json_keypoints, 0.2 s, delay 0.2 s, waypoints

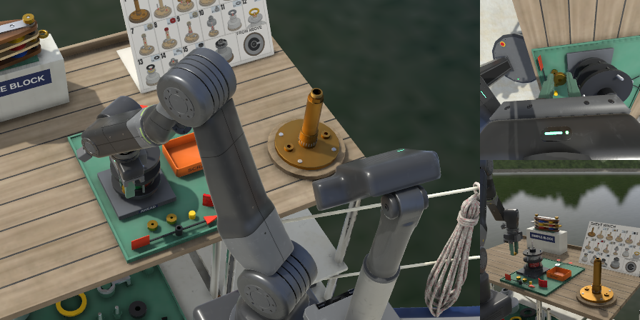R 476 146 160, 0 0 -100, 100 -4 0, 24. Base. Camera -601 515 1580, 56 -34 -76, -46 -89 6
{"arm": {"points": [475.6, 145.8, 280.0, 454.0, 146.3, 159.9, 497.8, 144.8, 160.0]}, "base": [0.0, 0.0, 0.000]}

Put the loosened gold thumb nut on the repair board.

{"arm": {"points": [455.8, 148.1, 221.5, 449.8, 156.1, 101.4, 462.7, 140.2, 101.5]}, "base": [0.7, 0.8, -0.001]}
